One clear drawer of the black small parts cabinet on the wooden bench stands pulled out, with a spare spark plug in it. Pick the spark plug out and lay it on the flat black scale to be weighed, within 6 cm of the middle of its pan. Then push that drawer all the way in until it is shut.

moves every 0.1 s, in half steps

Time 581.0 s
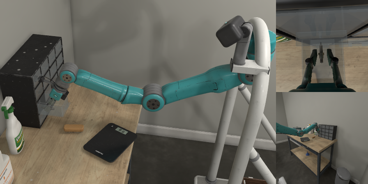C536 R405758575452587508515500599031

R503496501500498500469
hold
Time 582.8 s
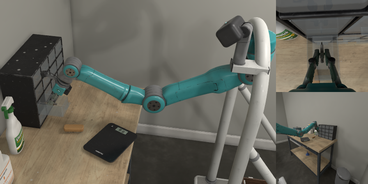C536 R409751575451587507514500599017

R551426490
R561430482
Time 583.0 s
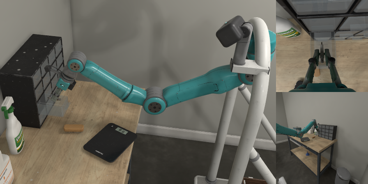C536 R416741573451587507514500599017

R574448473500498500500
R584470462500496500500
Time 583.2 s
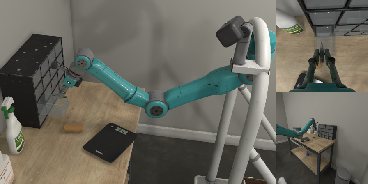C536 R425736570450587507513500599017

R587496454
R586518450502496499500
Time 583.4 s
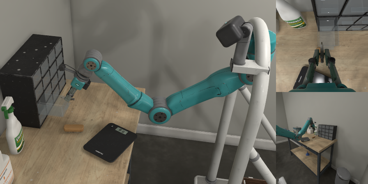C536 R434736564450586506512500599017

R583536452
R578546452499498498500
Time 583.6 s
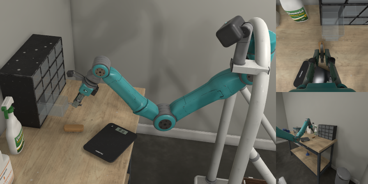C536 R441740560450586506511499599017

R574552452499496498500
R572556453
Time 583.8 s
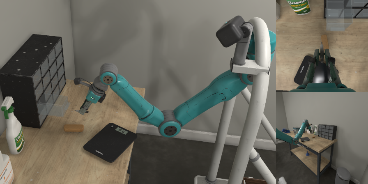C536 R451747554450586505509500600017

R573558455
R575556454499498498500
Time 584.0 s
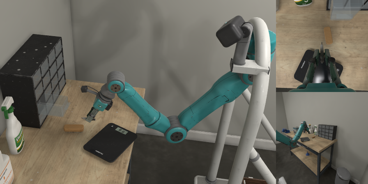C536 R459753548450586505509500600017

R577554453499496498500
R577550457501496497500
